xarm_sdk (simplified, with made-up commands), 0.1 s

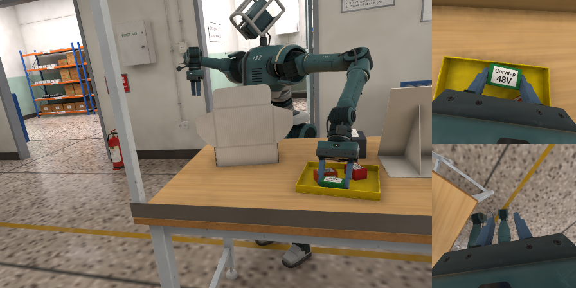R 345 -198 232, 8 1 -100, 5 -100 -1, 41. L 375 720 27, 53 29 -79, 47 -88 -1, 61. Base. Camera 1025 1264 414, -44 -85 -28, -87 49 -11
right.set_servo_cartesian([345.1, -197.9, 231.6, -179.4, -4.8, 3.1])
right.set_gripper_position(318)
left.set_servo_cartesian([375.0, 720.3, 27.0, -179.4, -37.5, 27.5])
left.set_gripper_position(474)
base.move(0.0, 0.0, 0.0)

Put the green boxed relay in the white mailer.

right.set_servo_cartesian([345.1, -197.7, 231.3, -179.4, -4.8, 3.1])
left.set_servo_cartesian([372.6, 719.0, 49.1, -179.9, -37.1, 28.3])
left.set_gripper_position(397)
base.move(0.0, -0.1, 0.0)
